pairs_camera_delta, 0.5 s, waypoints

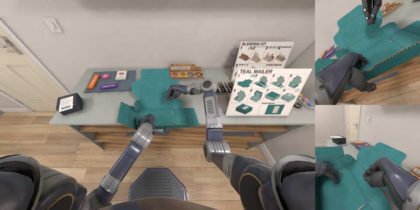R 68 -39 658, -51 63 58, -64 -73 23, 0, tips 16 47 122, 22 52 126, 5 44 122, -13 51 121, -27 53 110. L -27 129 655, 14 48 87, 8 87 -49, 71, tips 15 -3 125, 21 -90 126, 4 -89 124, -12 -91 122, -27 -92 108. Base. Head 0 52. Camera 607, 0 -62 -79

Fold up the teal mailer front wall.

R: position x=+129 y=-38 z=+34 rotation rx=-7.9 ry=-2.8 rz=+30.8 grip=+17 thumb thumb_x=+0 thumb_y=-15 thumb_z=+2 index index_x=+0 index_y=+10 index_z=-1 middle middle_x=-2 middle_y=+18 middle_z=+4 ring ring_x=+0 ring_y=+11 ring_z=+0 little little_x=-1 little_y=+12 little_z=+0 | L: position x=-1 y=+1 z=+4 rotation rx=-15.1 ry=-2.5 rz=+3.4 grip=+3 thumb thumb_x=+0 thumb_y=-1 thumb_z=+0 index index_x=+0 index_y=+0 index_z=+0 middle middle_x=-1 middle_y=-7 middle_z=+4 ring ring_x=+0 ring_y=-1 ring_z=+0 | base forward=+0 left=+0 turn_left=+0.0 | head pan=-0.1 tilt=-0.1
